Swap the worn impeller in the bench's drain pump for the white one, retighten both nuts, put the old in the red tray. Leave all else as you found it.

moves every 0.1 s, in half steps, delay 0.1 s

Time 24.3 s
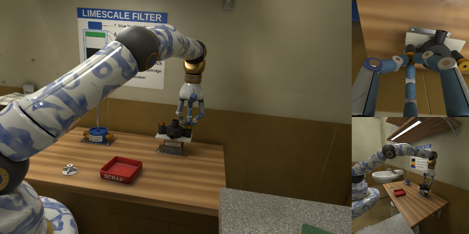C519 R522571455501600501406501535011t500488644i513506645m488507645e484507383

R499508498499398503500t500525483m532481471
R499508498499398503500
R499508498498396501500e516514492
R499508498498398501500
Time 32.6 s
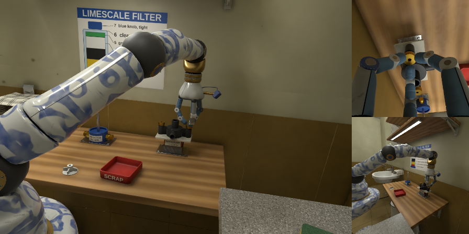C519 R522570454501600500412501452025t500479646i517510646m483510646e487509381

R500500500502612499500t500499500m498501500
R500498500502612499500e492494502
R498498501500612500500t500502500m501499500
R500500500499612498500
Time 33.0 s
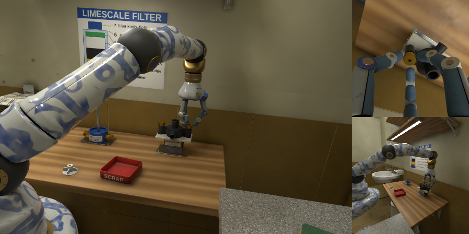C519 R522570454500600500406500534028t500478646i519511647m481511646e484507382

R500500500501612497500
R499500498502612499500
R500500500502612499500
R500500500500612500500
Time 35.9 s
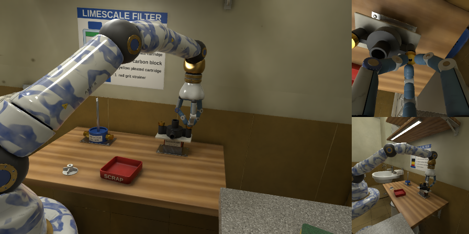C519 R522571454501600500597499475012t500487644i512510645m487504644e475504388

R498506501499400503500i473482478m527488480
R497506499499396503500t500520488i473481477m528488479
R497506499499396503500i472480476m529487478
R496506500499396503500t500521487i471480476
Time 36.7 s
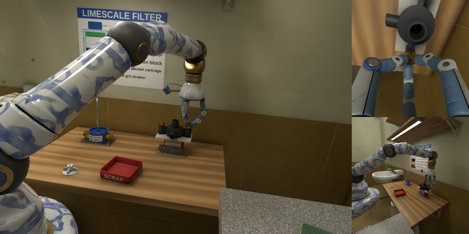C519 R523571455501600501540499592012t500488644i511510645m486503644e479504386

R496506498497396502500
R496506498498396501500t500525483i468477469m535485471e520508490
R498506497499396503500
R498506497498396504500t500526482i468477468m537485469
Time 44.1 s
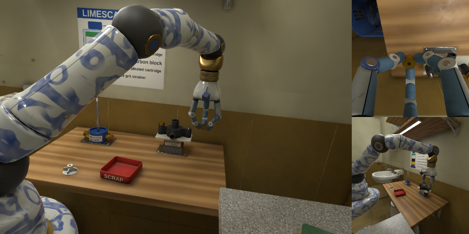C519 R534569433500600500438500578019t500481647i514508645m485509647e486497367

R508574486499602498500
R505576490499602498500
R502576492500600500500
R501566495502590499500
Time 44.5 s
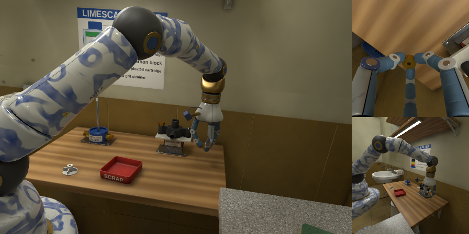C519 R535585430500600500509500600019t500481647i513508645m485509647e486499371

R501556497501576497500
R500540500499548498500e505514511
R500528500500522500500
R500514500500508500500t500516492i487491493m516485489
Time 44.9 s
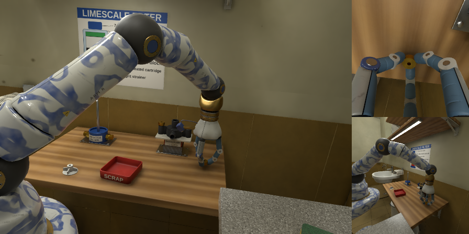C519 R536596429500600500552500585019t500481647i513508645m485509647e486501373

Rt500514494i490493495m513487491
R500500500
Rt500514493
Rt500511495i492494496m511491494
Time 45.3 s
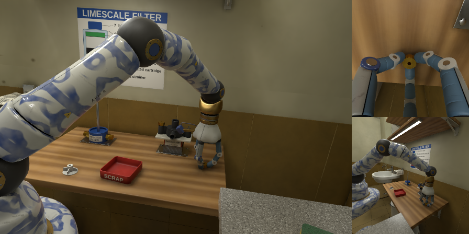C519 R536598429500600500555500583019t500481647i514508646m484508647e487502373

Rt500504498i497498498m504497498
Rt500499500i500501500m499500500
Rt500499500i501501500m499500500
Rt500498500i501501500m498500500
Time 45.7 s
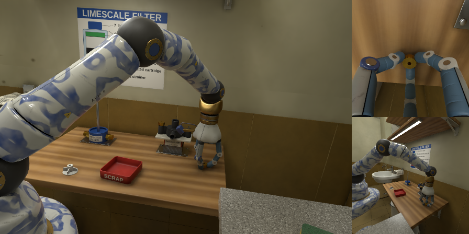C519 R536598429500600500555500583022t500480647i515509646m483509647e487502373

Rt500498500i502501500m498501500
Rt500496500i503501500m497501500
Rt500497500
Rt500499500i503501500m498501500
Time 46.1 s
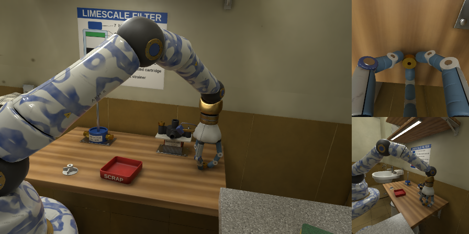C519 R536598429500600500555500583026t500477647i517510646m481510647e487502373

Ri502501500
R500496500
R498482501500504500500i501501500
R495462503500512500500
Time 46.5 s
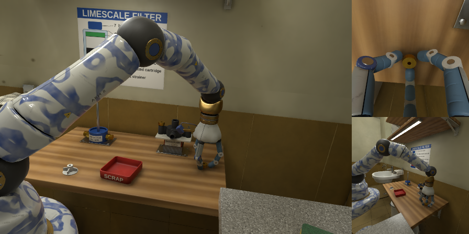C519 R536597429500600500555500583030t500476647i520511646m479511647e487502373

R482440513500534500500
R470422523500562500500
R458410530500584500500
R450404537499596498500
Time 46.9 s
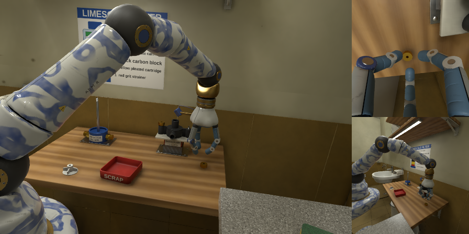C519 R530581434500600500585500553031t500476647i520511646m479511647e478495375

R445406540499600498500
R443410544500602500500
R439412546500602500500
R434418549499602498500e461490521
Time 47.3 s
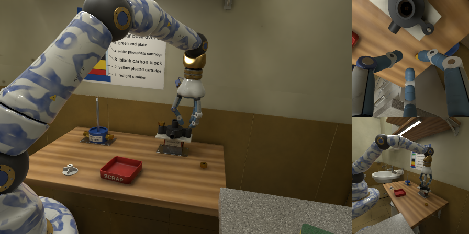C519 R517561443500600500598500480031t500476647i520511646m479511647e467491379

R427432553499602498500e463496524
R425452554502602499500e462502530
R432494550502602499500
R447536539500602500500
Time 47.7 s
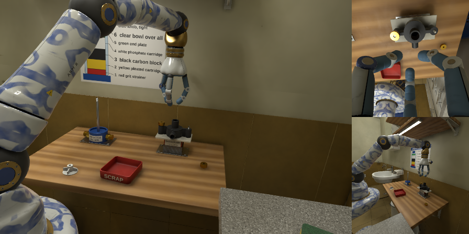C519 R501551454501600500557500418031t500476647i520511646m479511647e459491385

R466564525500602500500
R482574513502600499500
R493568504502590499500
R498556501500576500500
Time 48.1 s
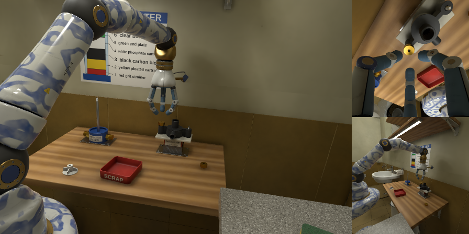C519 R497564458500600500495500400031t500476647i520511646m479511647e455492389

R500542500500548500500
R500528500502520499500
R500514500502506499500
hold
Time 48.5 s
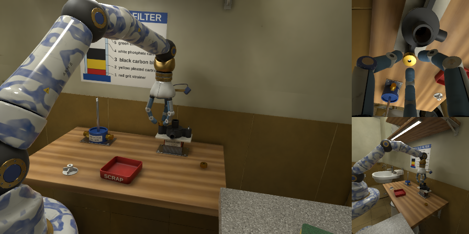C519 R496572458500600501466501406031t500476647i520511646m479511647e453493391

hold
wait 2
R498498501498498501500t500504499i498499500m504499499
Rt500506499i496498500m506498499
R498498501499496498500t500505500
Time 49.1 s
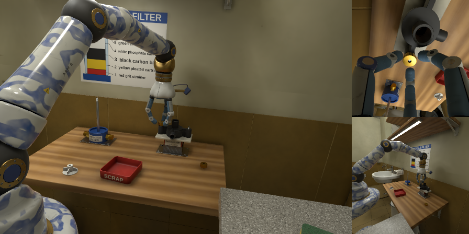C519 R496572459500600500466500406026t500479646i519511646m482510647e454494391

R500498500t500499500i496498500m504497500
R500500500500496500500t500499500i496498500m504498500
Ri496498500m501499500
R500500500t500508497i492495496m508495496
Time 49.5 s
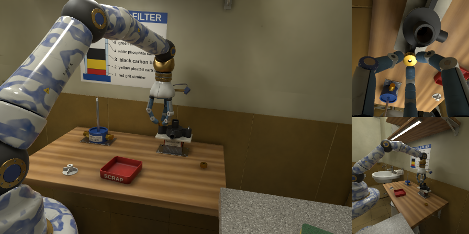C519 R496572459500600500469500405022t500479647i516509647m485509647e453494391

R500500500500498500500t500522489i476486483m524486483
R500500500500482500500t500527485i470482476m531483476
R500500500500462500500t500525486i471483478
R501504502499432503500i473485479
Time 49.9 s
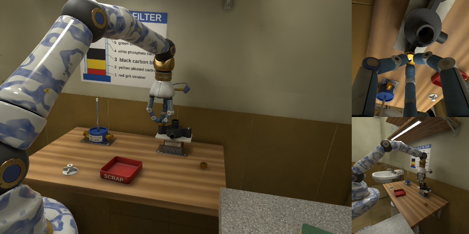C519 R496571458501600500482500402011t500487644i513506644m489506644e454493391

R501504502499408503500t500520488i472485478m527484478e523500491
R499506503499396503500t500521487i471484477m528484477
R498506501499394503500t500521486i470484476m529483475
R498506501499392503500t500522486i470483475m530483474
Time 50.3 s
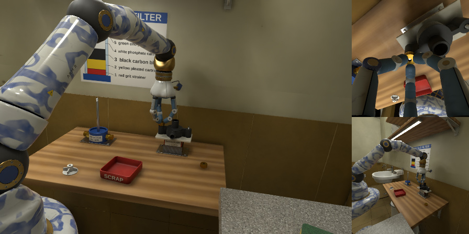C519 R497571458500600499552499414011t500487644i513507644m489506644e458493389

R498506501499392503500t500523485i469483474m530482473
R497506502499394503500i468482473m531482472
R497506502499394503500t500524484i468482472m532482471
R496506500499392503500t500525483i467482471m533481470e524504490
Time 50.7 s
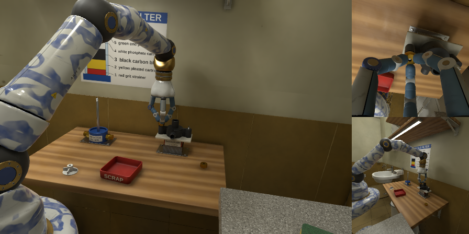C519 R497571459501600500597499477011t500487644i513507644m489506644e461493387

R496506500498392504500i466481470m533481469
R496506500498394504500t500526482i466481469m534480468
R496506500498394504500i465480468m534480467
R495506499498392504500t500527481i464480467m535480466
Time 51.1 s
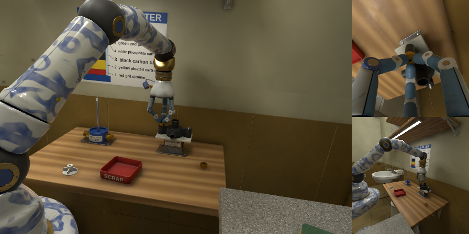C519 R497571459501600500590499544011t500487644i513507644m489507645e464494385

R495506499498392504500
R495506499498392504500
R495506499497392502500
R495506499497392502500e525512494
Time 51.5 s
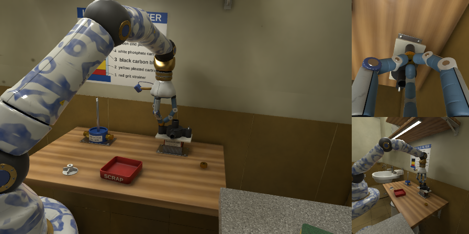C519 R497571459501600501531499595011t500487644i513507644m489506645e468494384

R495506496495394503500
R495506496497394502500
R495506496497392502500
R496506498497392502500
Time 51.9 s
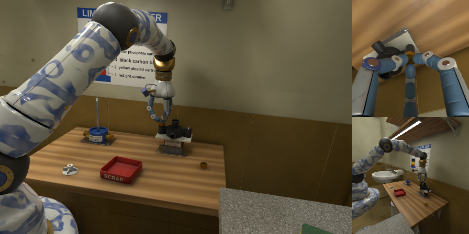C519 R496571459501600501446500584011t500487644i512507644m489506644e473496382

R498506497497394502500
R498506497497394502500e526514493
R498506497498392501500
R498506497498392501500
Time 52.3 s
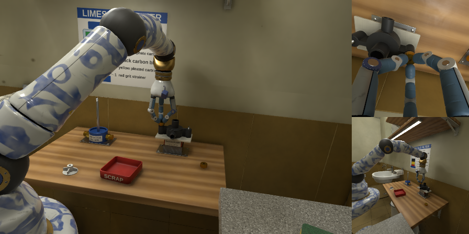C519 R496571459500600501402500520011t500487644i513506644m489506644e478499380

R499506498498394501500
R499506498498394501500
R500506500498392501500
R500506500498392501500e522522498
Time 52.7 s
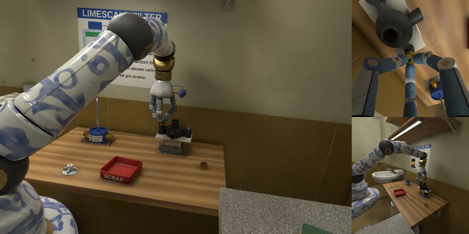C519 R496571459500600500411500454011t500487644i513506645m489506644e481500380

R500506500498396501500
R498508501498410501500
R498508501499430503500
R499508503501460502500
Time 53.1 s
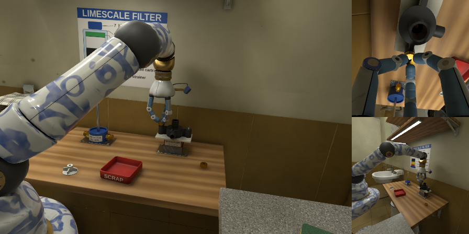C519 R496571458500600499462500407010t500487644i513506645m489507644e484504379

hold
hold
R499504503i465480467m534480467
R500502500500502500500t500519488i472485478m527484478
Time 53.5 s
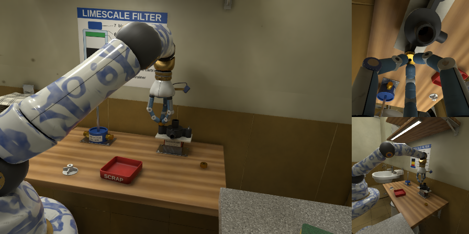C519 R496571458500600500473500404010t500487644i513506645m489507645e485505379

R500500500500518500500t500504498i490495494m509495494
R500498500500540500500t500493502i504503501m494503501
R499498503500572500500t500491503i506505502m492505502
R501498502501600497500t500490504i507506503m490505503e486488504
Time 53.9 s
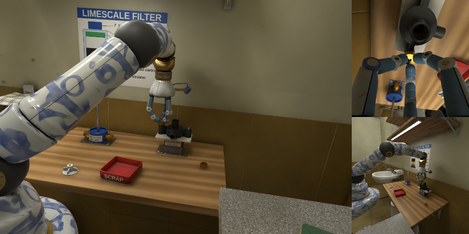C519 R496571459500600500445500416017t500483645i514508645m486508645e483503379

R500498500501612497500t500492503i505504502m494503502
R499498498502612499500t500498501i502501501m498501501
R500498500500612500500t500501499
R500500500499614498500i500499500m501500500
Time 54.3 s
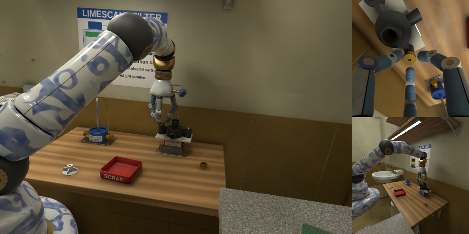C519 R496571458500600500403500474029t500477648i519511647m481511647e481500379

R500500500499614498500
R500500500501612497500e484490505
R500500500501612497500
R500500500500612500500
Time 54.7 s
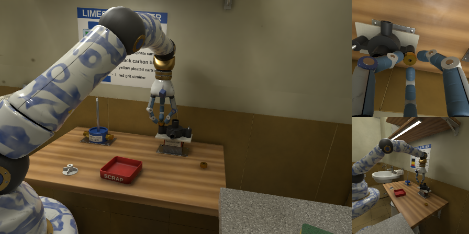C519 R496571459500600500423500564028t500478646i519511647m481511647e475497381

R500498500500614500500
R500498500501614497500
R500500500501612497500
R500500500501612497500
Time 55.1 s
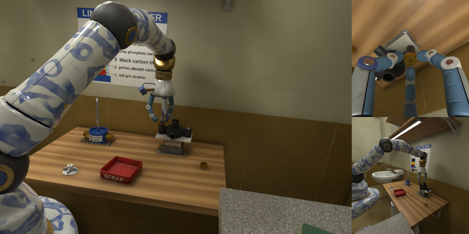C519 R496571459500600500497500600028t500478646i519511647m481511647e470495383

R500500500499612498500e485496507
R500500500500614500500
R502500499502614499500
R499500498501612497500
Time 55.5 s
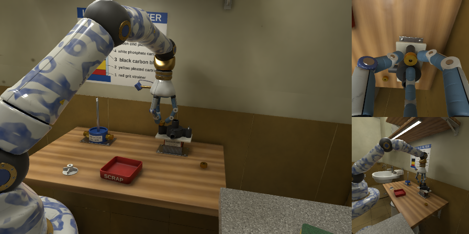C519 R496571459500600500573500568027t500478646i519511647m482511647e467494385

R500500500501612497500
R500500500499614498500
R500498500499614498500
R500498500501612497500e487500506
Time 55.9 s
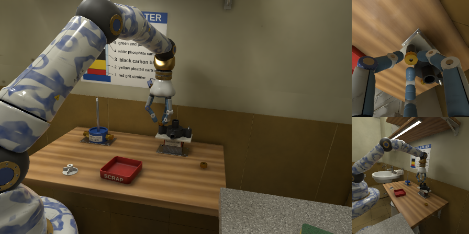C519 R496571459500600499600500501027t500478646i519511647m482511647e463493386

R500500500501612497500
R500500500502614499500
R500500500501612497500
R499500498499612498500
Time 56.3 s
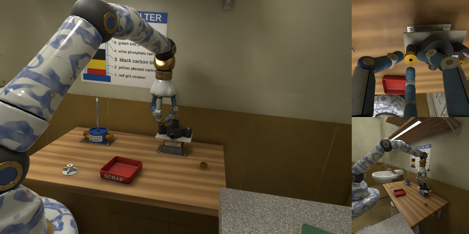C519 R496571459500600500559500419027t500478646i519511647m482511647e458493389

R500498500499612498500
R500500500501610497500
R500506500501594497500
R500508500499572498500
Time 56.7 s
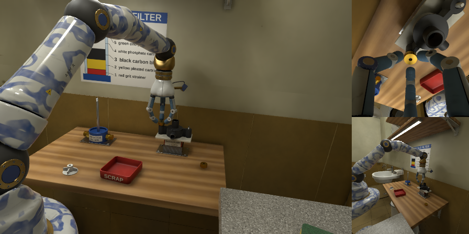C519 R496571459500600500483500401027t500478646i519510647m482511647e454494391

R500506500500540500500
R500502500500514500500
hold
hold
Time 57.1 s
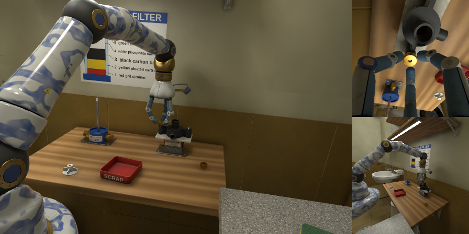C519 R496572459500600499466499406027t500478646i519510647m482511647e454494392

Rt500503500i496499500m502498500
R502500499502498499500t500505500i495497500m504497500
R500500500502496499500i495497500
R499500498500496500500t500499500i499499499m505497500
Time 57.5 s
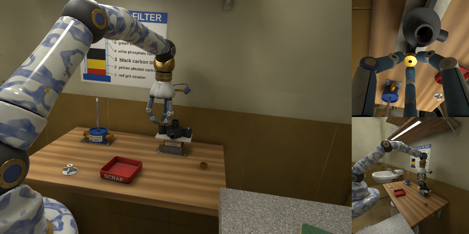C519 R496572459500600500467500406022t500481647i516509647m484509647e453494391

Rt500513494i483490490m516491491
R500500500500494500500t500526485i469482476m530483477
R500500500501480502500t500527484i469482476m530484476
R500500500501462502500t500523487i472484480m527486480e514498492
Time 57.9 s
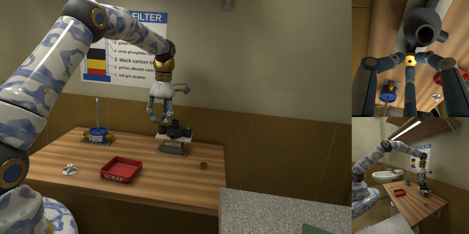C519 R496571459500600500474500403013t500485645i512507645m488506645e454493391

R500504500500434500500i474485481m525486481
R501506502498408501500i473485480m525486481
R501506502498394501500t500519489i472485479m526486480
R498506501501392502500t500519488i472484478m526485479
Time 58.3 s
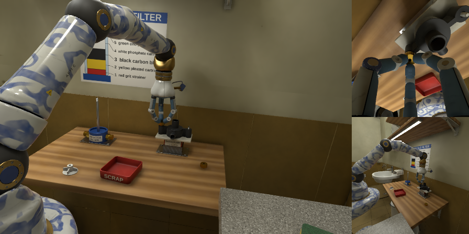C519 R496571458500600500525500403011t500487644i512506645m489506645e456493390

R498506501501394502500t500520488i471484477m527485478
R498506501499394503500t500521487i470484476m528484477
R498506501498394501500t500522486i469483475m529484476
R498506501499392503500i469483474m529483475e524504490
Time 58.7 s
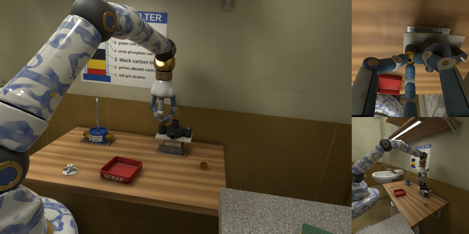C519 R497571459501600500591499458010t500487644i512506645m489506645e460493387

R496506500499392503500t500523485i468482473m530483474
R496506500499394503500i467482472m531482473
R496506500499392503500t500524484i467481471m532482472
R496506500497392502500t500525483i466481470m532482470
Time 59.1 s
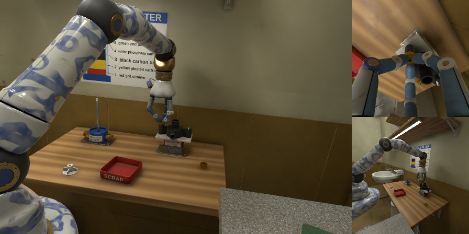C519 R497571459501600501593499536010t500487644i512507645m489506645e464493385

R496506498497394502500i465481469m533481470
R496508498498394504500t500526482i465480468m534481468e525508492
R496508498498392504500e527508491
R496508498497392502500e524510493
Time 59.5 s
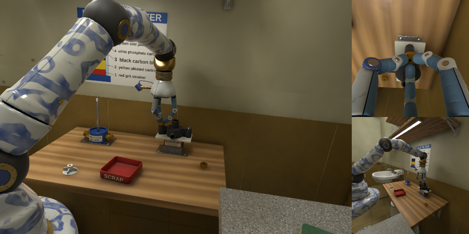C519 R497571459500600501549499587011t500487644i512507645m489506645e467494384

R496508498497394502500
R495508496497394502500
R497508495497392502500
R497508495498392501500
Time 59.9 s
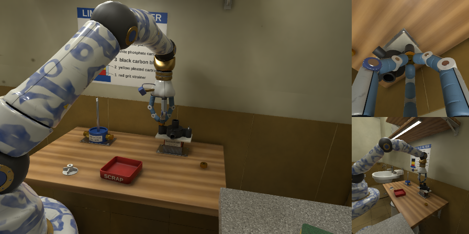C519 R496571459500600501463499593011t500487644i512507645m488506645e473496382

R498508497498394501500
R498508497496394500500
R500508496496394500500e525516494
R500508496498392501500e528516492
